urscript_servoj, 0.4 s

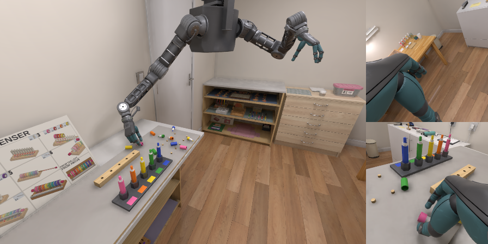R joints -28 29 51 46 99 -56 -64, 128 -682 42, 22 36 -91, 86 -51 1, 20, tips 15 22 124, 15 72 125, 7 44 74, -10 40 66. L joints 50 39 -42 118 38 -98 49, 543 168 477, 0 0 -100, -100 0 0, 96, tips 15 12 123, 21 -106 124, 4 -106 125, -13 -107 122. Torso joints 728. Base. Camera 970 -934 570, -75 50 -43, 56 83 -1
servoj([-0.4839, 0.4979, 0.8972, 0.8007, 1.7336, -0.9858, -1.1180]) # right
rq_move(201) # right
set_thumb([0.015, 0.022, 0.124]) # right
set_index([0.015, 0.072, 0.125]) # right
set_middle([0.007, 0.044, 0.074]) # right
set_ring([-0.010, 0.040, 0.066]) # right
servoj([0.8702, 0.6842, -0.7315, 2.0514, 0.6590, -1.7028, 0.8603]) # left
rq_move(0) # left
set_thumb([0.015, 0.012, 0.123]) # left
set_index([0.021, -0.106, 0.124]) # left
set_middle([0.004, -0.106, 0.125]) # left
set_ring([-0.013, -0.107, 0.122]) # left
set_torso([0.728])
set_base([0.000, 0.000, 0.0000])

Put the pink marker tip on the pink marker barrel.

servoj([-0.4250, 0.5084, 0.8900, 0.7038, 1.7347, -0.9802, -1.1802]) # right
rq_move(202) # right
set_thumb([0.015, 0.023, 0.124]) # right
set_index([0.015, 0.071, 0.125]) # right
set_middle([0.007, 0.044, 0.075]) # right
set_ring([-0.010, 0.040, 0.065]) # right
servoj([0.8701, 0.6851, -0.7307, 2.0517, 0.6600, -1.7026, 0.8596]) # left
